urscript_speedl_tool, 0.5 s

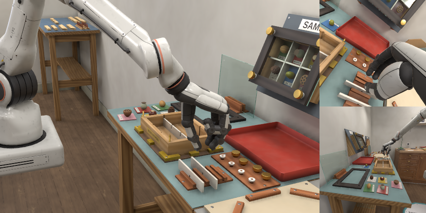R 126 451 989, 6 100 2, 94 -7 33, 17, tips 21 47 177, 33 85 178, 8 86 178, -14 58 93, -30 55 85. Base. Camera 555, 0 33 94, 100 -1 0

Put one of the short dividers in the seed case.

speedl(in_tool([-0.095, -0.013, 0.067, -0.01, 0.00, -0.01]), a=5)
rq_move(223)
set_thumb([0.000, 0.000, 0.000])
set_index([0.000, 0.000, 0.000])
set_middle([0.000, 0.000, 0.000])
set_ring([0.000, 0.000, 0.000])
set_little([0.000, 0.000, 0.000])
set_base([0.000, 0.000, 0.000])
